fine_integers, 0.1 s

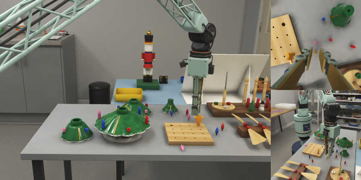R 968 -228 60, 0 0 -100, 97 24 0, 25. Base. Camera -134 -677 513, 78 55 -30, 58 -81 1
96839,-22775,5978,19380,24724,-96,2490,0,0,0

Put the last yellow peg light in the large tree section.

96800,-22726,4019,19353,24695,-65,2488,3,1,-4
